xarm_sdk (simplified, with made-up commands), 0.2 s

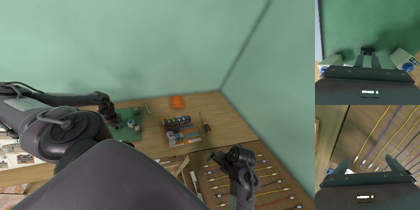R 431 -102 60, 0 0 -100, 0 -100 0, 110. L 194 533 42, 0 0 -100, 88 -48 0, 21. Base. Head 43 48. Camera 110 57 714, 49 45 -75, 68 -73 0
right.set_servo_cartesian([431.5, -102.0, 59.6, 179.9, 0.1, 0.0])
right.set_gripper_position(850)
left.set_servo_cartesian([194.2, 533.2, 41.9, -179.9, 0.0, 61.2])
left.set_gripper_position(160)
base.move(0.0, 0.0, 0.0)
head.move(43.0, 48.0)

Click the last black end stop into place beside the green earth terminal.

right.set_servo_cartesian([431.4, -102.2, 59.6, 179.9, 0.1, 0.0])
left.set_servo_cartesian([194.5, 533.6, 68.8, -179.9, 0.0, 61.2])
left.set_gripper_position(0)
base.move(0.1, 0.0, 0.0)
